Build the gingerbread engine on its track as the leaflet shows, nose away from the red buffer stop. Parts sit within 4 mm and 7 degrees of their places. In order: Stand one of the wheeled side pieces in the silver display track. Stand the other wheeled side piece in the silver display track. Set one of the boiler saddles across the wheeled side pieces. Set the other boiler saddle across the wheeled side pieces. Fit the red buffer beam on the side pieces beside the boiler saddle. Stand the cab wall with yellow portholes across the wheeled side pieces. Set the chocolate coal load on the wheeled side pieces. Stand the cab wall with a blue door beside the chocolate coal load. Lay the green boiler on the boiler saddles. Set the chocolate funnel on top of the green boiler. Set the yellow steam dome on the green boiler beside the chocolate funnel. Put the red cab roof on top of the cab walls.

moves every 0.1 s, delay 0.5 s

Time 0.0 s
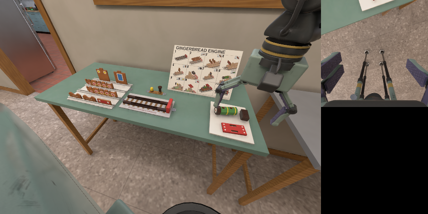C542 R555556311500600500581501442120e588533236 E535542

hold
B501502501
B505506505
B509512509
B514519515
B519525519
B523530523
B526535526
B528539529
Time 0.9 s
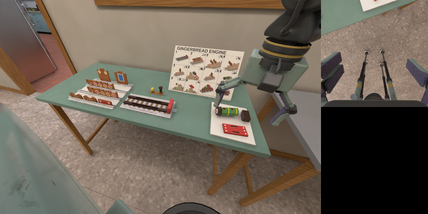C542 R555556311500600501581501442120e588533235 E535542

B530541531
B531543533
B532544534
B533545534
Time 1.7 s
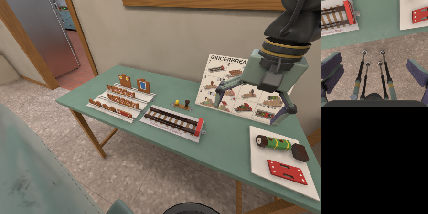C542 R555556311500600500581501442120e589533232 E535542

B524532524
B520526520
B515520516
B510514511
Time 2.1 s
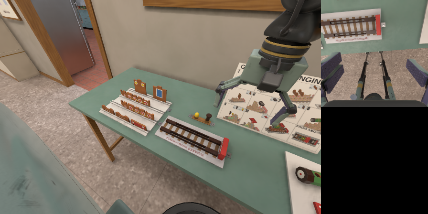C542 R555556311500600500581500442120e589533233 E535542

B506508506
hold
hold
hold
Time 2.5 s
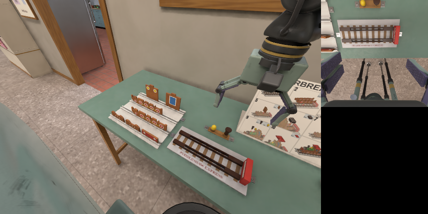C542 R555556311500600500581500442120e589533234 E535542

hold
hold
E492501
E468505
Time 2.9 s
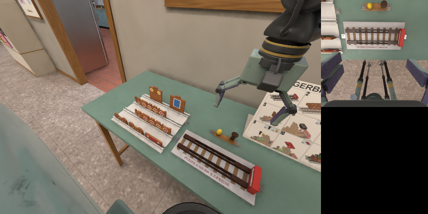C542 R555556311500600500581500442120e588533236 E535542

E435510
E402515
E382517
E381517
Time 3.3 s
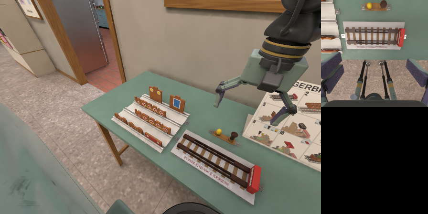C542 R555556311500600500581501442120e588533236 E535542

E399515
E431510
hold
hold
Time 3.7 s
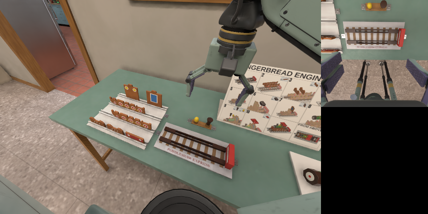C544 R532555323500600500594501466120e584532260 E520544

hold
hold
hold
hold
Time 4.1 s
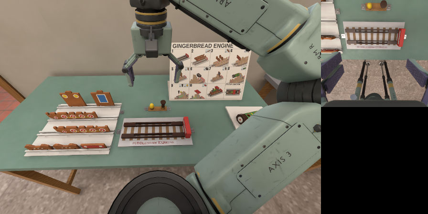C548 R493554329499600500600501505120e566531291 E497548

R491503501500503500460
R480508502500507500460
R466513504500511500460
R456517505500516500460e474494526
R453517505500518500460e470504537
R453518506500519500460e469508539
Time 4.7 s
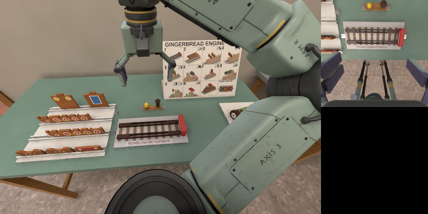C548 R490554329499600500600501508120e564531293 E495548

R455517505501520501468e469505533
R457516505501521501500e469505529
R460515504501520501500e468509528
R460515505500520501500e467513528
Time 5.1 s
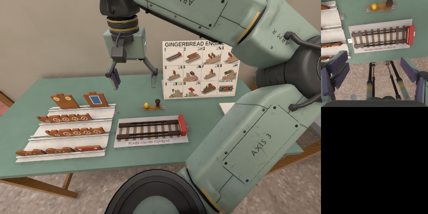C548 R478558330500600500600500493098e557527299 E495548

R460515505500520501500e467506522
R461515504501519501500e467505519
R462514504501520500500e467507518
R462514504500520501500e466506515
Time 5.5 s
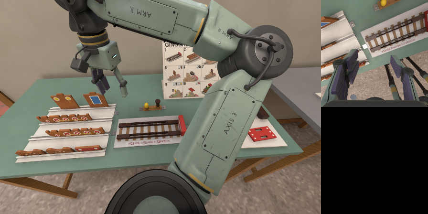C548 R459566332500600500594500465061e544530313 E495548

R462514505500520501500e466509515
R462514504501519501500e465509513
R461515504501519500500e465505509
R460515505501520500500
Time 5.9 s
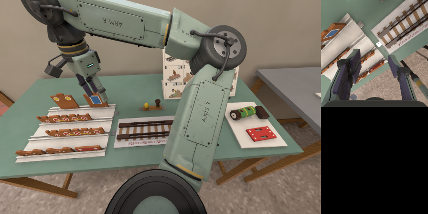C548 R443572334500600500580500440057e530533323 E495548

R458515505501520501500e462508508
R457516505500520501500e460516509
R455518505500519501500e458514506
R452519506501519501500e455510501
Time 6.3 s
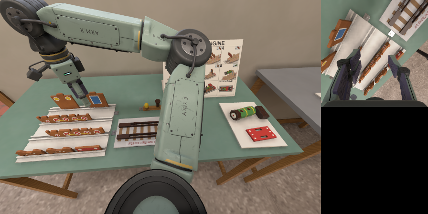C548 R427578336500600500560500420057e515536330 E495548

R453523505501518501500
R458528505501515501500
R472529504500509501500
R488524502501504501500
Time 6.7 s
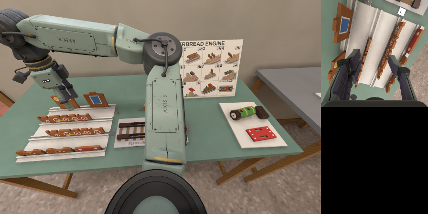C548 R410584338501600500535499406057e499539333 E495548

R498516500
R500510500
hold
hold
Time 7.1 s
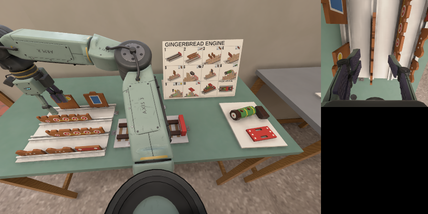C548 R393592340501600499513499401057e480544333 E495548

hold
hold
hold
R500509500499499500469
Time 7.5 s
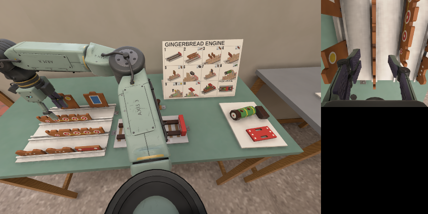C548 R388601340500600500507500400057e478547333 E495548

R499518500
R500525500
R500524500
R500518500
R500511500
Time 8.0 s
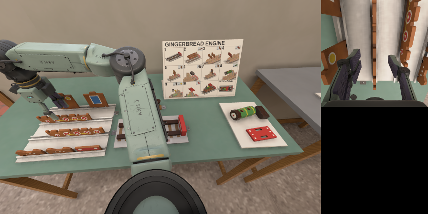C548 R388601341500600500507500400057e478547333 E495548

R500504500
hold
R500500500
hold
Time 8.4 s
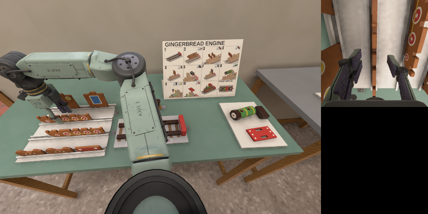C548 R388611341500600499508499400050e478551335 E495548

R500500500500500500484
hold
R500500500500501500500
hold
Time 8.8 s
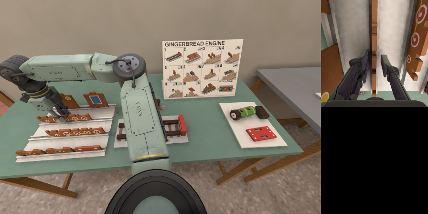C548 R388613341500600499508499400026e478553335 E495548

hold
hold
hold
hold
R500500500500500500505
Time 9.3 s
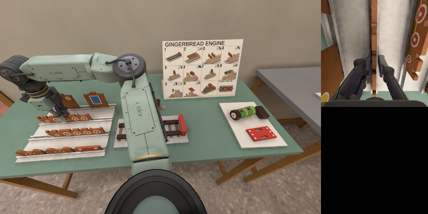C548 R388613341500600499507499400010e478553335 E495548

hold
hold
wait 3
R500500500500500500540
R500500500500500500540
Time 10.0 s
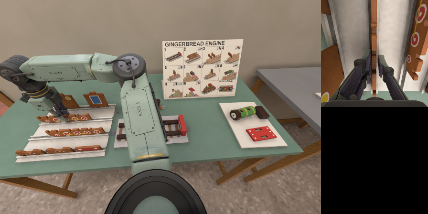C548 R388613341500600499507499400013e478553335 E495548

R500500500500500500540
R500500500500500500540
R500500500500500500540
R500500500500500500540
R500500500500500500535
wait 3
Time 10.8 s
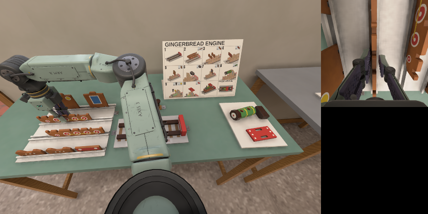C548 R388613341500600499507499400020e478553335 E495548

hold
hold
hold
hold
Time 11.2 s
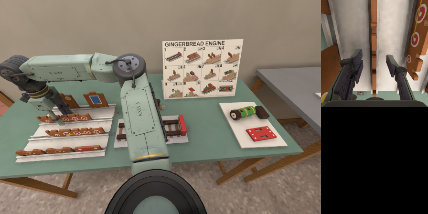C548 R388613341500600499507499400049e478553335 E495548

R500500500500500500463
hold
hold
hold
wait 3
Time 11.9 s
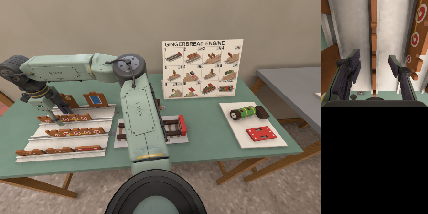C548 R388613341500600499507499400057e478553335 E495548

hold
hold
hold
R500500500500500500487
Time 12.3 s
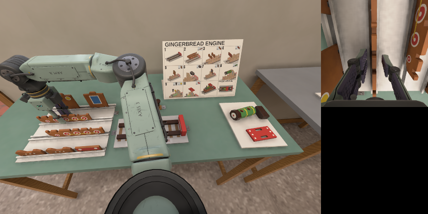C548 R388613341500600499507499400026e478553335 E495548

hold
hold
hold
hold
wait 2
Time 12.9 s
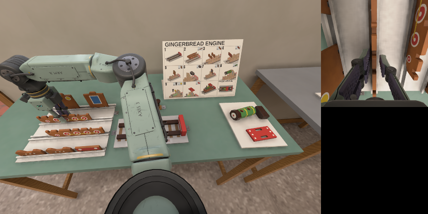C548 R388613341500600499507499400018e478553335 E495548

hold
R500493500
R500487500
R500486500
R500492500
R500496500
hold
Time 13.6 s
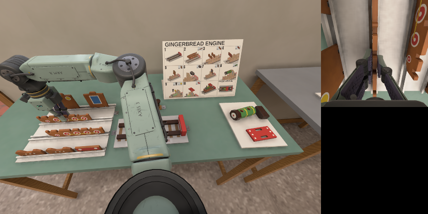C548 R388613341500600499507499400008e478553335 E495548

hold
hold
R508498500
R519496499
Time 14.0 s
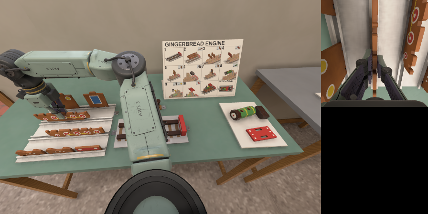C548 R388608341500600499507499400008e478551335 E495548

R534496499
R545497499
R552498499
R555499498
R555500497
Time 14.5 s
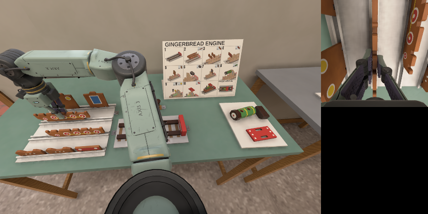C548 R388608340500600499507499400008e479550335 E495548

R556500498
R555499498
R554499498
R556499498
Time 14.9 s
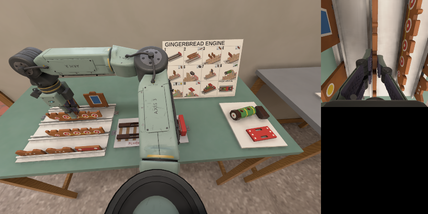C548 R406606340499600500507500400008e497548336 E495548

R556500498
R556500498499499499500
R556499498
R555499498
